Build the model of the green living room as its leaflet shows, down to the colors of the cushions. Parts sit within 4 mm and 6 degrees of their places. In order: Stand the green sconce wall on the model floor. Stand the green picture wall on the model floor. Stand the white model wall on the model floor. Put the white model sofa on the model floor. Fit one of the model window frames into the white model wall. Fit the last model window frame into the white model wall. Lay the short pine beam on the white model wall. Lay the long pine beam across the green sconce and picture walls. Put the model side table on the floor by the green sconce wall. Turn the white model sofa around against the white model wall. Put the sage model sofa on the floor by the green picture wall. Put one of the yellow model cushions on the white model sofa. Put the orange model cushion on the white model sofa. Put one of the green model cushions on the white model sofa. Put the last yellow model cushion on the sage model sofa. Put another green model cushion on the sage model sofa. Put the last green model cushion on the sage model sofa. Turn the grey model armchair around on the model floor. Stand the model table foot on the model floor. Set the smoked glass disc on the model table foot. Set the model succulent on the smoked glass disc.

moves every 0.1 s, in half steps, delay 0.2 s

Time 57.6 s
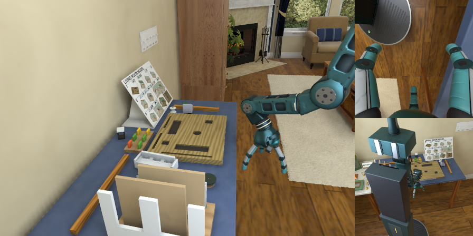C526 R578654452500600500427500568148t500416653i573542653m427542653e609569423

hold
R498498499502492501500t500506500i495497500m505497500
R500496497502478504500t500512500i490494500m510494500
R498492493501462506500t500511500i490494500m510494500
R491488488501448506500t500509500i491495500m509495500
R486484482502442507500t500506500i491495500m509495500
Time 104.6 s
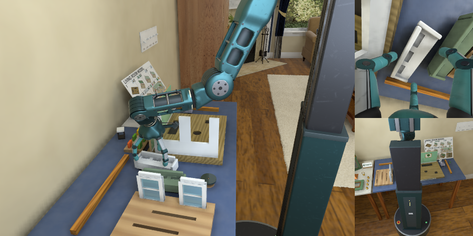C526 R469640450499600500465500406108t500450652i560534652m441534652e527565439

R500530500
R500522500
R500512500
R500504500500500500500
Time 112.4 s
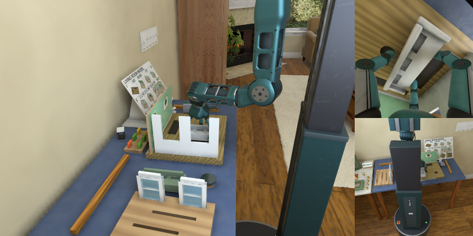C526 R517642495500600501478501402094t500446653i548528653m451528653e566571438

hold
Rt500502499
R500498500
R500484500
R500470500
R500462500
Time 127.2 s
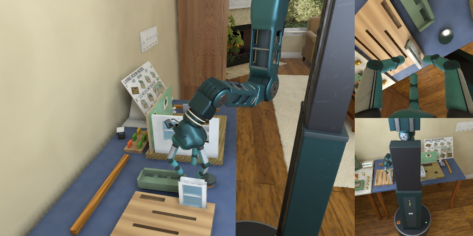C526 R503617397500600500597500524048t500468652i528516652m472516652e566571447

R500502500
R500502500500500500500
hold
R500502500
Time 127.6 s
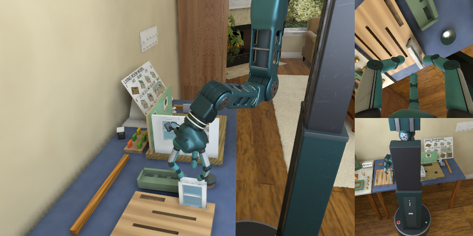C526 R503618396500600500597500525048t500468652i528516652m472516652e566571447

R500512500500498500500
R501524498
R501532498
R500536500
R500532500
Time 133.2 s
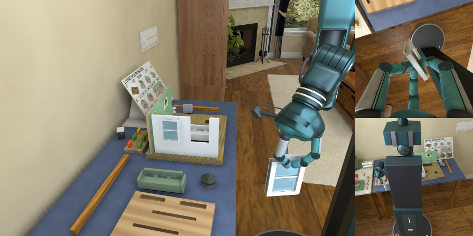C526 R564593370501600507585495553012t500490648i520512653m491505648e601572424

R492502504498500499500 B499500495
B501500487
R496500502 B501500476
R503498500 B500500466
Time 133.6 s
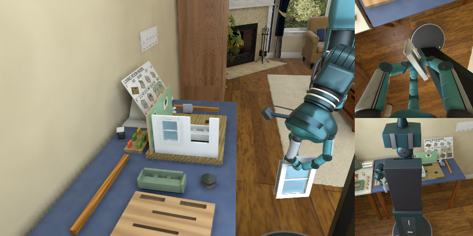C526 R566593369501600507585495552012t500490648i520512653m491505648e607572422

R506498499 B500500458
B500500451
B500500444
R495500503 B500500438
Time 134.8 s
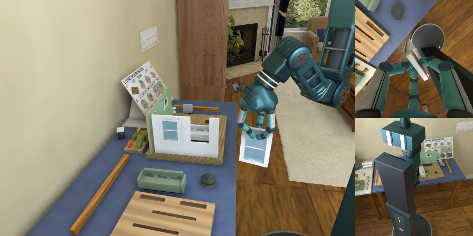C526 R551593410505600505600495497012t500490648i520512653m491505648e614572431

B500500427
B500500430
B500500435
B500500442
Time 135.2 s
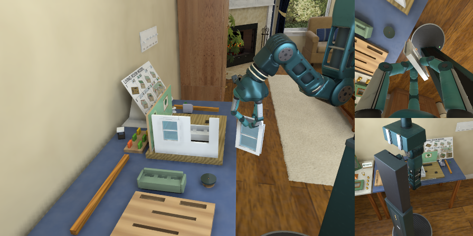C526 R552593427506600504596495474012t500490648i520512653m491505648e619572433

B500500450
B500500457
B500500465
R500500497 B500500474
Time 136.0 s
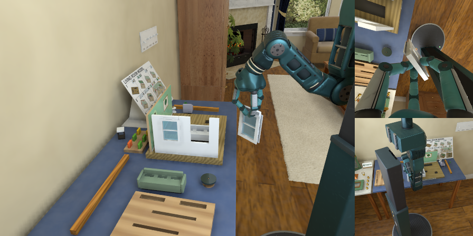C526 R556593442507600502589495454012t500490648i520512653m491505648e623572434

B522500515
B532501521
B541501526
B549501530
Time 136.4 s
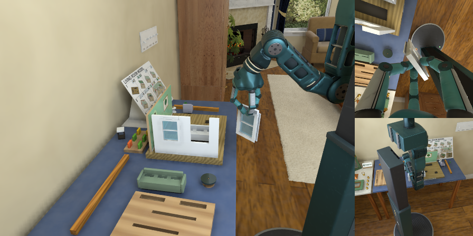C526 R554593447506600503590496458012t500490648i520512653m491505648e621572443

R498500503 B555502534
B561502538
B564502539
B566503541
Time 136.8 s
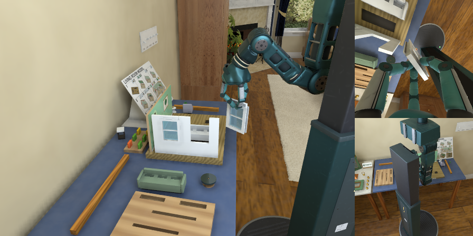C526 R546593464506600503594495467012t500490648i520512653m491505648e613572466

B567503542
B566502539
B562502538
B558502537
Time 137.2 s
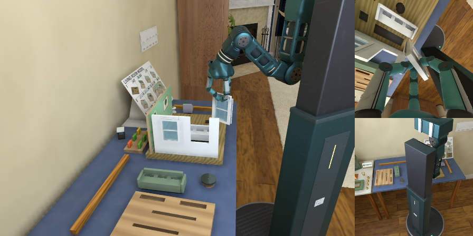C526 R535593483506600504598495479012t500490648i520512653m491505648e601572493

B553502533
B546502528
B538501523
B529501516
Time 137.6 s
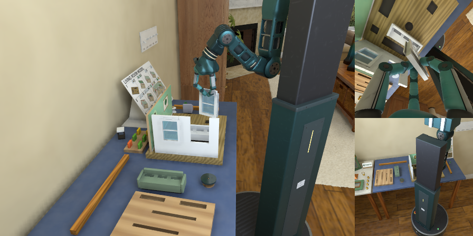C526 R525593495505600504599495489012t500490648i520512653m491505648e591572509

B520501511
B509501505
hold
hold
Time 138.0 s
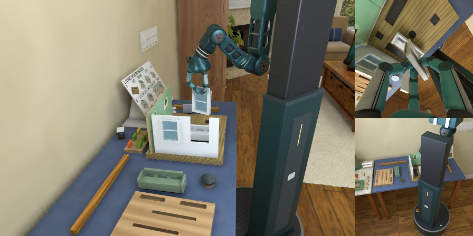C526 R519593502505600504600495493012t500490648i520512653m491505648e583572521

hold
R500500503
hold
hold
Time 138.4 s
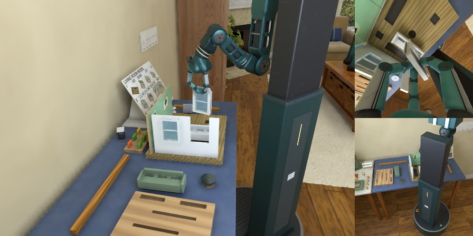C526 R520593500505600505600495493012t500490648i520512653m491505648e584572521

hold
hold
R498488480500494500500
R494476459500488500500
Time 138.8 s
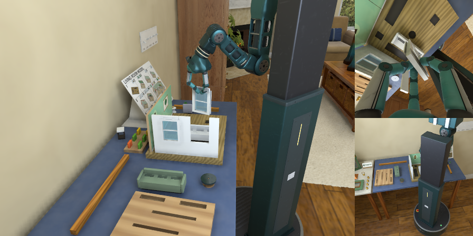C526 R520593501505600505600495493012t500490648i520512653m491505648e584572521

R490462439500482500500
R486452420500476500500
R486444405499472502500
R487442396497472500500
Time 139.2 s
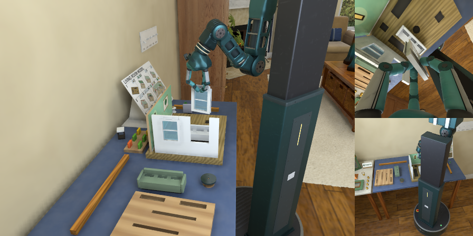C526 R518587491504600505600496504012t500490648i520512653m491505648e577571517

R491454404498476499500
R493470418501480498500
R495490438501486498500
R498506458500492500500
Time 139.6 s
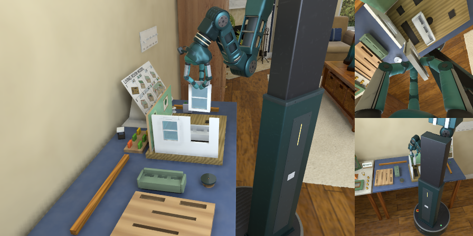C526 R515576467503600507597496525012t500490648i520512653m491505648e562566499

R499508479
hold
hold
R500500500498500499500
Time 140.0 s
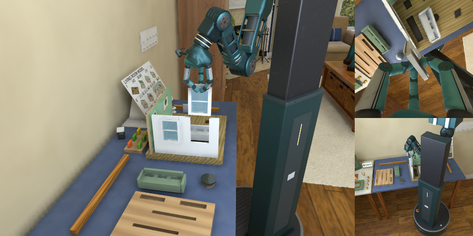C526 R515577461503600507596495529012t500490648i520512653m491505648e562565496

R500500500
hold
hold
R499510502501500498500
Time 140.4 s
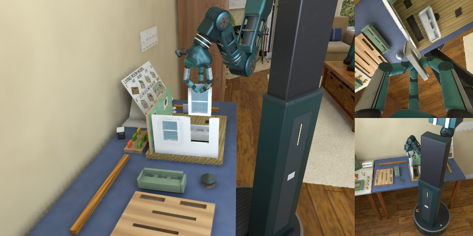C526 R515577461503600507596495529012t500490648i520512653m491505648e561565497

R499522502502502497500
R499520502
R499516502
R500516500
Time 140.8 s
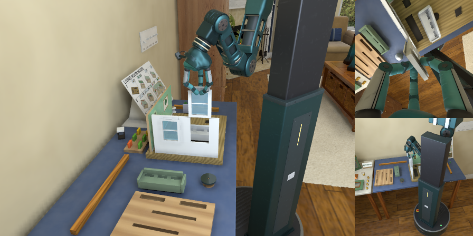C526 R515580461505600508596493528012t500490648i520512653m491505648e562566498

R502518501
R502520501
R500520500
R500512500
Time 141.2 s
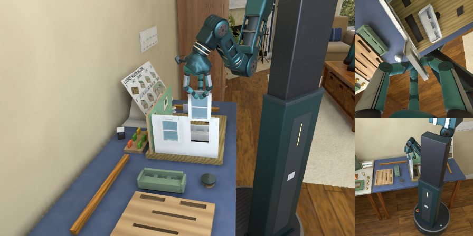C526 R515583462505600508596493528012t500491648i520512653m491505648e563566499

hold
R500500500
hold
R500502500
R500512500
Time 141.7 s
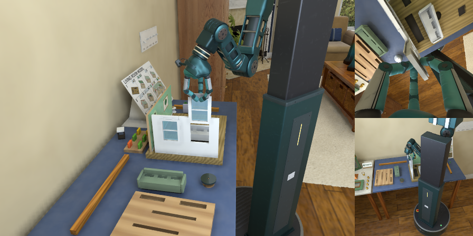C526 R515586462505600508596493528012t500491648i520512653m491505648e565567500

R500526500
R500542500
R500552500
R502556501
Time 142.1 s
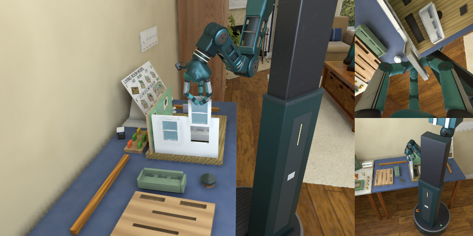C526 R515591461505600508596493528012t500491648i520512653m491505648e567568503

R502554501
R500552500
R500546500
R502536501
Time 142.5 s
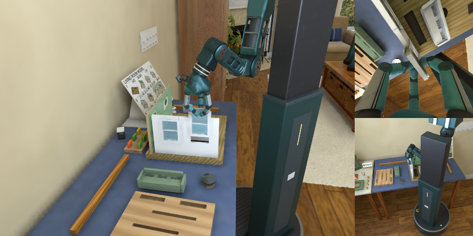C526 R515602462505600508596493528012t500491648i520512653m491505648e570569506

R500526500
R500516500
R500510500
hold
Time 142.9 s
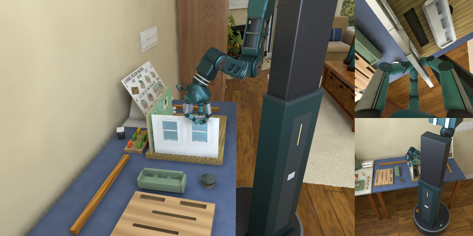C526 R515610462505600508596493528012t500491648i520512653m491505648e572570508

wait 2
Rt500500499i483490491m505497496
Rt500487503i497498497m491505502
Rt500481504i506504499m482510504
Rt500479504i508504500m481511504
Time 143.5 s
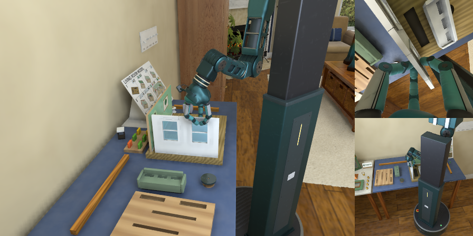C526 R515610462505600508596493528013t500490648i520512653m491505648e572570508

Rt500486502i509505501m485509503
Rt500495501i504502501m494504501
Rm499501500
Rt500501500
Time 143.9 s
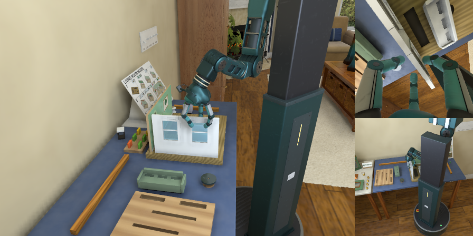C526 R515610462505600508596493528048t500467653i528516652m472516652e572570508

hold
hold
hold
R500498500
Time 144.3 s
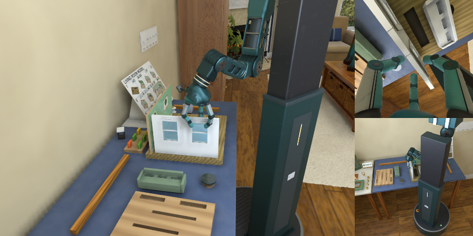C526 R515610462505600508596493528048t500468653i528516653m472516652e572570508

R500482500
R500462500
R502456501
R500458500
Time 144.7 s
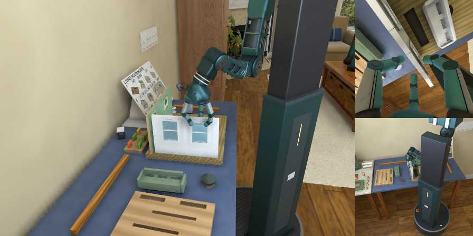C526 R515607462505600508596493528048t500468653i528516653m472516652e572570508

R500474500
hold
hold
R499492507499510502500t500497500i502501500m498501500
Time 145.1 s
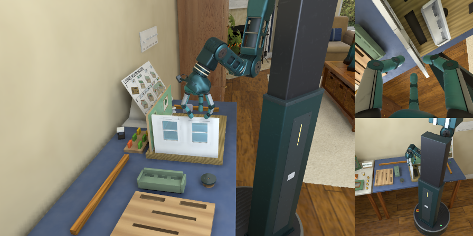C526 R515600462505600507596494528048t500468653i528516653m472516652e570569506

R500482516498522503500t500492500i507504500m493504500
R499482537499534504500t500487500i512507500m489507500
R499490563499542504500t500486500i512507500m488507500
R499500588498546503500
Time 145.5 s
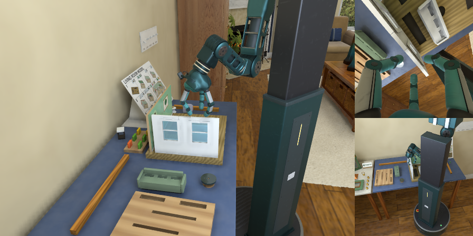C526 R515598466503600506599496513062t500460653i534519653m466519652e571570507

R500512607500548503500
R501522618502550501500
R501528622503550500500
R501532622503548500500
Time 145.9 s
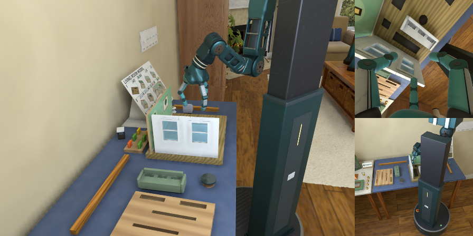C526 R515599485503600503598498481080t500451653i541524653m459524652e575571514

R502536624503548500500
R503536622504548501500
R505536623504546501500
R505536623504546501500
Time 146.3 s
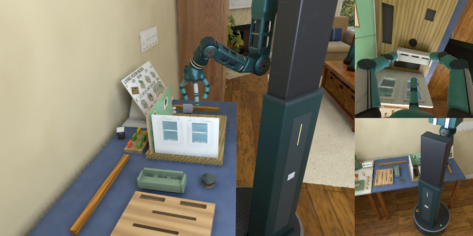C526 R515606512505600502584497446080t500451653i542524653m458524652e584572521

R505536623505548504500
R506536622505548504500
R508538623504546501500
R508538623504546501500
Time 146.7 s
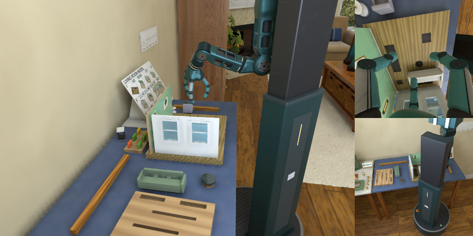C526 R516614539505600502559499420080t500451653i542524653m458524652e588572521

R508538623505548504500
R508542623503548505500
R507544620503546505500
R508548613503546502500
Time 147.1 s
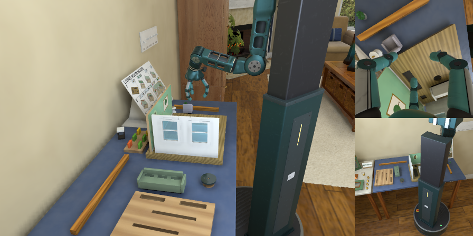C526 R518622566504600501527500404080t500451653i542524653m458524652e582572521

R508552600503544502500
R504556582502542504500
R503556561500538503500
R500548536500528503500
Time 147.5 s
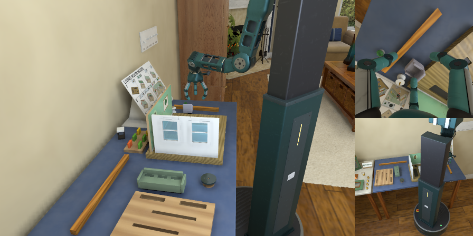C526 R520635591501600500488501401080t500451653i542524653m458524652e569570532

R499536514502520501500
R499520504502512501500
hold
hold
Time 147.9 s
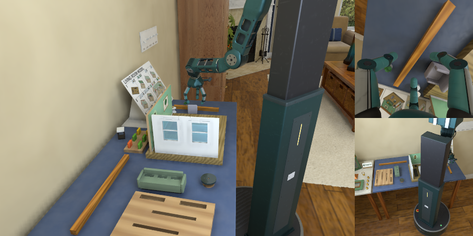C526 R520643596500600500472500404080t500451653i542524653m458524652e564568538

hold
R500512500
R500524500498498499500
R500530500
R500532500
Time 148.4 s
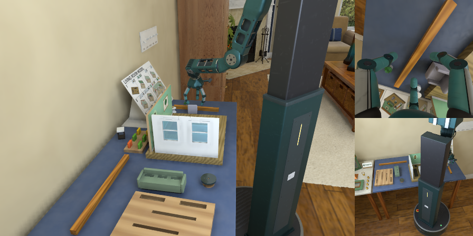C526 R520645596500600500472500404080t500451653i542524653m458524652e563567538

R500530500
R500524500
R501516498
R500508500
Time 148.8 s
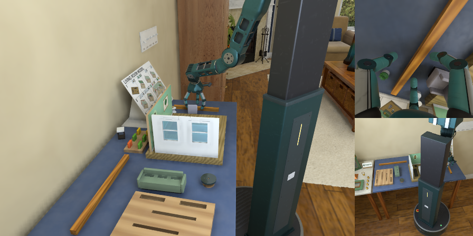C526 R520652596500600500473500404080t500451653i542524653m458524652e561566540

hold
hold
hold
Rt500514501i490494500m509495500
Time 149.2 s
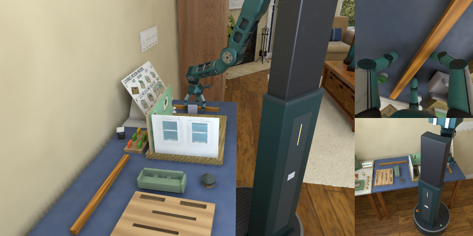C526 R520654596500600500473500404080t500451653i542524653m458524652e560566541

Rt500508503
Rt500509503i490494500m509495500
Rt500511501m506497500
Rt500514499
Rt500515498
